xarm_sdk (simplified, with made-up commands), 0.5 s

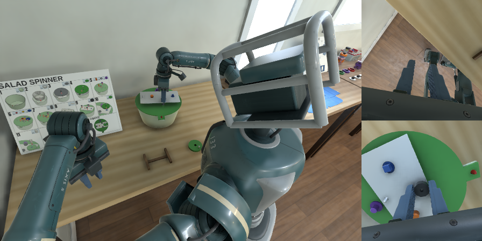R 481 -189 159, 0 0 -100, -58 82 0, 25. L 360 292 200, 0 1 -100, 0 -100 -1, 24. Base. Camera 39 401 695, 36 -64 -68, -83 -56 9
right.set_servo_cartesian([481.3, -188.7, 159.4, -180.0, -0.3, -144.8])
right.set_gripper_position(191)
left.set_servo_cartesian([359.9, 291.9, 200.4, -179.7, 0.2, 0.1])
left.set_gripper_position(189)
base.move(0.0, 0.0, 0.0)

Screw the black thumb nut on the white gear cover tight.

right.set_servo_cartesian([481.4, -188.9, 159.4, -180.0, -0.3, -159.9])
right.set_gripper_position(0)
left.set_servo_cartesian([359.9, 291.9, 200.5, -179.7, 0.2, 0.1])
base.move(0.0, -0.2, 0.0)
